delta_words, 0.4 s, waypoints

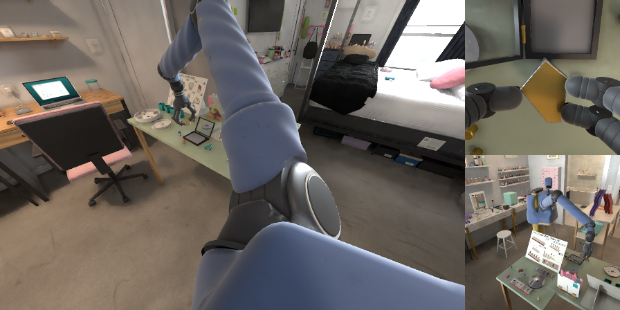R -306 495 949, 6 100 0, -67 4 -74, 39, tips 0 -31 159, 15 31 160, -15 30 160. Base. Head -66 39. Camera 1375, 0 64 77, 100 0 0

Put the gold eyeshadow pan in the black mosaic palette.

R right 15 up 5 near 15 tipnear 2 ccw 30 tipright 2 close 15t500506497i500495498m500496499 B500500500
